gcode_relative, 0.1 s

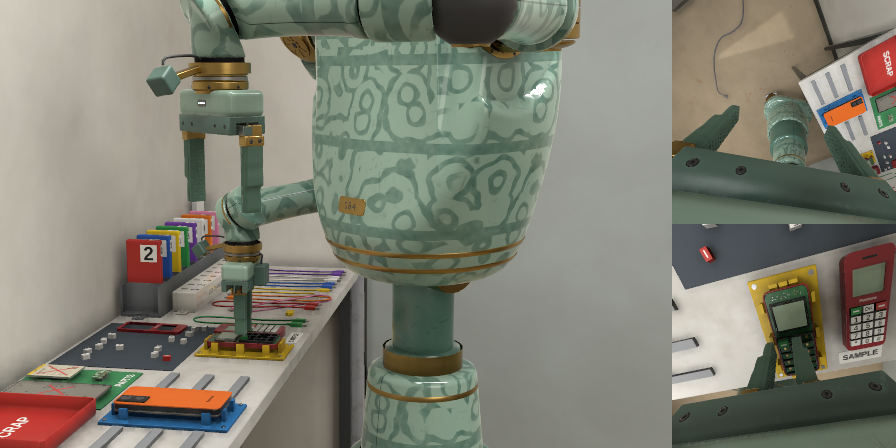R 122 -339 52, 0 -1 -100, -74 -67 0, 21. L 441 134 360, 0 0 -100, 0 -100 0, 110. Base. Camera 1001 1070 503, -60 -78 -16, -79 61 0

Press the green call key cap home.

T1 G91 G1 X-0.6 Y0.3 Z-0.2 A0.0 B0.0 C0.0 S0.5
